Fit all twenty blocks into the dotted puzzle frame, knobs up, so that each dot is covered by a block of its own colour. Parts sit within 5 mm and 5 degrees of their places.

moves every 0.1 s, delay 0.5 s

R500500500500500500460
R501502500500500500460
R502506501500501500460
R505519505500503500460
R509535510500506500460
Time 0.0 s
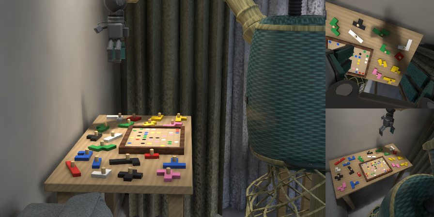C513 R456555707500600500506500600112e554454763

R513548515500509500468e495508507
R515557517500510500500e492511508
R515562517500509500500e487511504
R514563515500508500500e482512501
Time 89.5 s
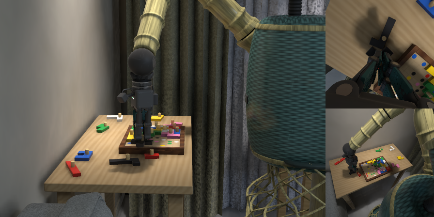C513 R486602612500600499470500596006e515464693

R511503554501498500500e517496541
R510504545501498500500e514498533
R506504529e509499521
R503503515
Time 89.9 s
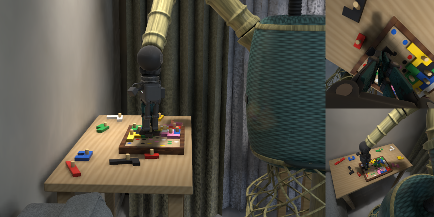C513 R491602638499600499467501594006e521458714

hold
R501500501
hold
R500500500
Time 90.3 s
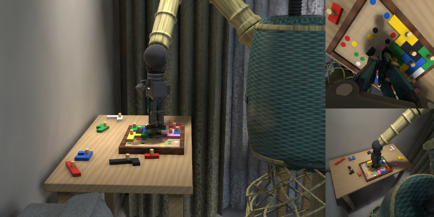C513 R496603660500600499464501593006e529457732

hold
hold
hold
hold
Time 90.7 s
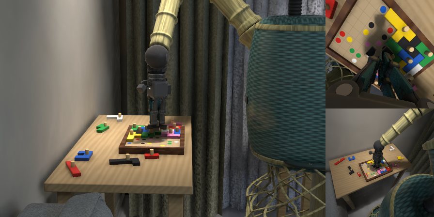C513 R497604662500600500464500593006e530456735

R500500499
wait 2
R500500500
R500502500500498500500
R501506500500497500500
R501509500500497500500
R500511500500498500500
R500510499500499500500
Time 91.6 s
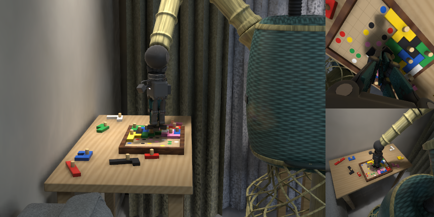C513 R497604662500600500464500593006e530456734

R500509499
R500507500
R500506500
R501505500
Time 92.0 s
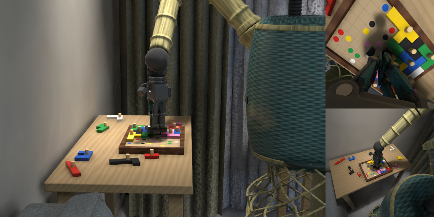C513 R497607662500600500461500592006e528457734

R500505500e496503500
R500504501
hold
R500501500
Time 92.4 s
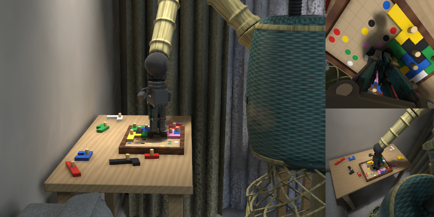C513 R497611662500600500460500592006e525459731

hold
hold
R500500500
hold
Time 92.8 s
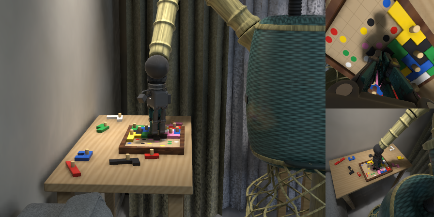C513 R497613662500600500460500592006e524460730

hold
hold
R500500500500500500510
R500500500500500500507
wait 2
R500498500
R500493499
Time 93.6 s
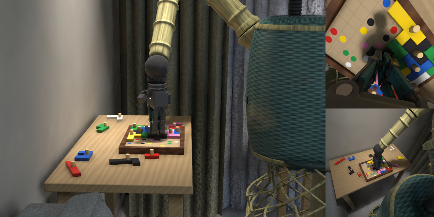C513 R497613662500600500460500592006e524460730

R500488499
R500486497
R500487491500503500515
R498493479500510500500e499495481
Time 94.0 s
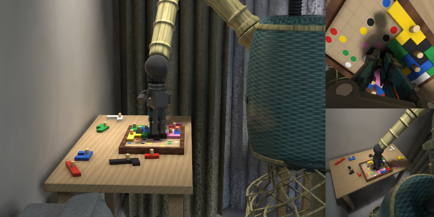C513 R497613662500600500460500592013e524460730

R497498465500516500500e493495463
R495500451500521500500e491495447
R495500444500525500500e493495439
R495500441500526500500e496498437
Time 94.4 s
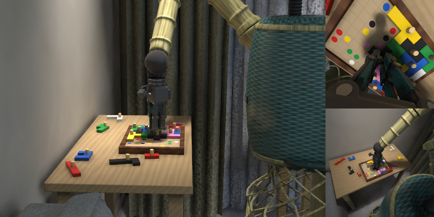C513 R497608661500600500461500592013e527458732

R495502443499525500500e498500440
R496506449499523500500e499503446
R497507460499518500500
R498506476499510500500
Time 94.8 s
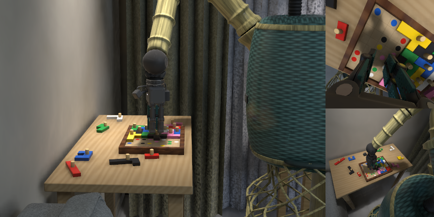C513 R495607644500600500487500599028e525456717

R499503490499505500500
R500501497
hold
R500500500
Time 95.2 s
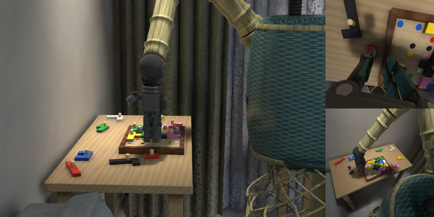C513 R493609621500600501523499597028e523456690

hold
hold
R499506501
R499513501500500500495
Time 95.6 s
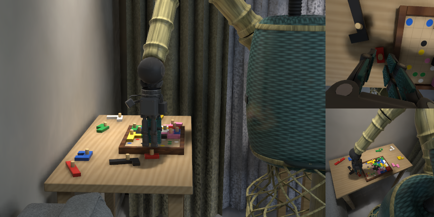C513 R492610616500600500530500595028e523457682

R500515501
R500514500500500500495
R500509500
R500505500500500501480
hold
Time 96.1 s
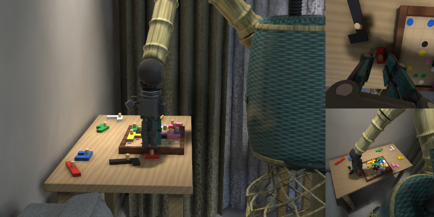C513 R492612616500600500530500595028e523457682

R500500500500500500500
hold
R500499500
R501495500e500499506
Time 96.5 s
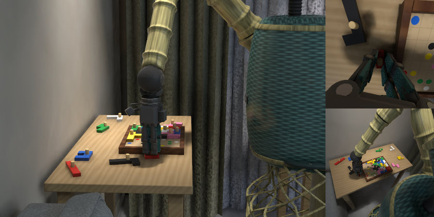C513 R492617616500600500530500595016e520460678

R500488502500498500500
R497477508500491500500
R494468516500483500500
R491471526500473500500e496498558
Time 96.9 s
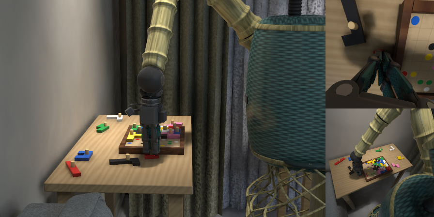C513 R492617617500600500530500595006e521460678

R488481534500464500500e489509566
R485491539501459500500e486518567
R485498539501458500500
R485501539501457500500
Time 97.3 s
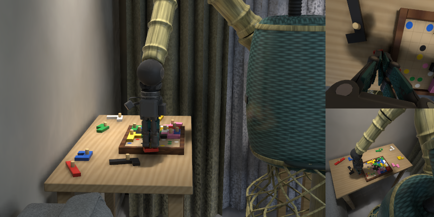C513 R491610619500600500520500598006e522458684

R485501539501458500500e493525557
R487503535500462500500e496525551
R490504529500468500500e498521539
R494504519501479501500e499513523
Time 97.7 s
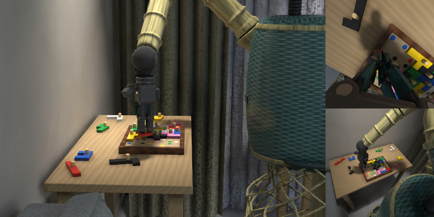C513 R486602634500600500466500594006e519460712

R497503509501489501500
R499502503
R499500500500499500500
hold
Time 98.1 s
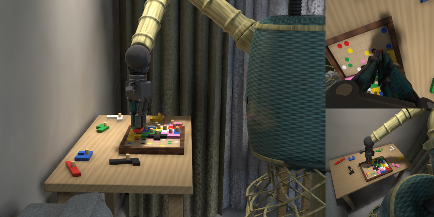C513 R480603650500600499418501557006e515472737

hold
R501503499500501500500
R501507499
R501511499500501500500
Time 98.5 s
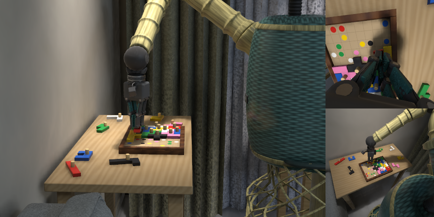C513 R478604654500600500410500544006e515476744

R500511499
R500510499
R501508500
R501507500
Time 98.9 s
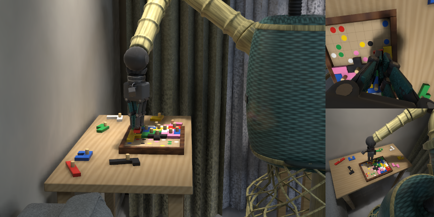C513 R478605654500600500411500545006e515476744

R500506500
R499505500
R499504501
hold
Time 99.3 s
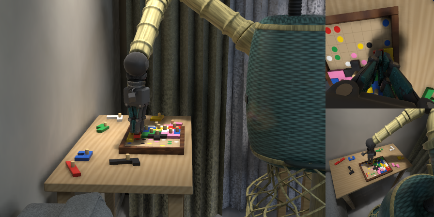C513 R478610654500600500411500545006e513477742

R499501500
hold
hold
hold
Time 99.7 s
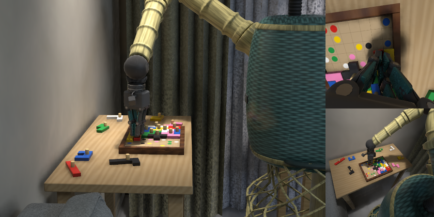C513 R478612654500600500411500545006e512478741

R500500500500500500510
R500500500500500500507e499502501
Re499502501
hold
R500497499
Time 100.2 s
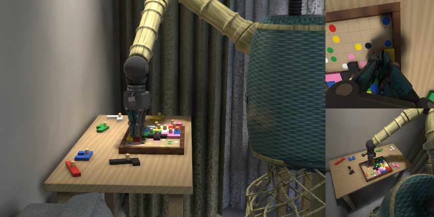C513 R478613654500600500411500545006e511478740

R500491499
R499487492500498500500
R498486480500495500500e498498490
R496489464501490500515e490503478
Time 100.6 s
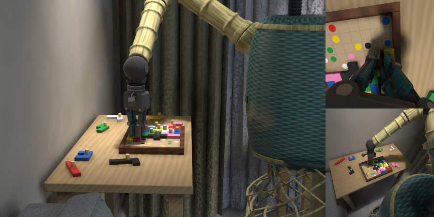C513 R478613654500600500411500545013e511479741

R495495448500486500500e482508463
R494499436500483500500e477512452
R493501431500481500500e476516448
R494503435500482501500e479518451
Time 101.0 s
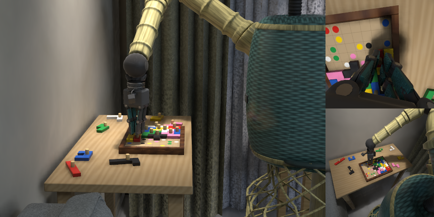C513 R478609653500600500410500544013e512477741

R495507443499485501500
R496508457499488500500
R497506476499493500500
R498503490
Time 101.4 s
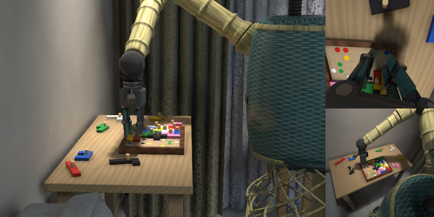C513 R476607631500600500403500526028e505481726

R500501498499499501500
R500500500
hold
hold
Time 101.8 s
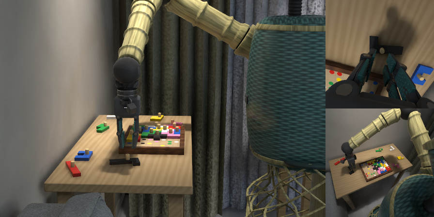C513 R473609607501600501400501502028e497488706

hold
R501506500
R501513500500500500495e495508498
R501515500e494510497
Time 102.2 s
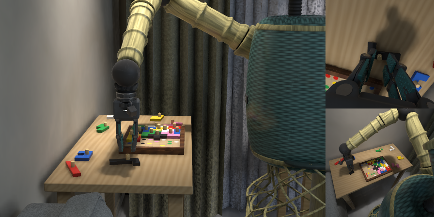C513 R473610604500600500400500499028e497489704

R500514500500501500494
R500509500
R500505499500500500480
hold
hold
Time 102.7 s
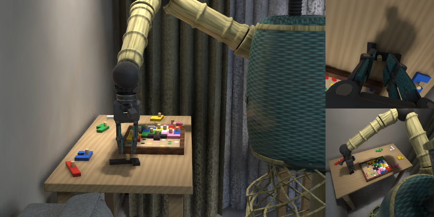C513 R473612604500600500400500499026e496490703

R501500500
R501499500
R501495502500502500500
R501489505500507500500
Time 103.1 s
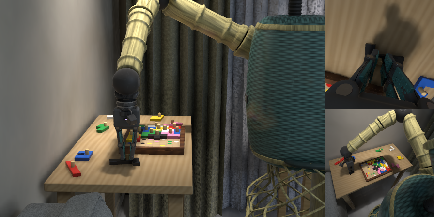C513 R473617604500600500400500500008e494493702

R503476513500516500500
R506467520500526500500e519470518
R508470526500534500500e522468520
R508480530500539499500
